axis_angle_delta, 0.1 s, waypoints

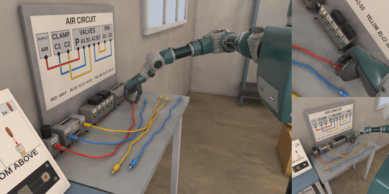R 540 -376 35, -1 -6 -100, 99 11 -1, 8, tips 15 34 124, 23 58 125, 6 57 125, -10 41 59, -21 40 53. Base. Camera 356 611 454, 12 -92 -37, -99 -12 0

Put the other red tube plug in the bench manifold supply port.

position: 0.5 1.5 1.0; rotation: 0.13 -0.11 0.99 5.0; gripper: 0.0; thumb: 0.3 2.3 -0.9; index: -0.2 -1.0 -0.3; middle: -0.1 -1.2 -0.6; ring: 0.0 0.1 -0.1; little: 0.0 0.1 -0.1
base: 0.0 0.0 0.0
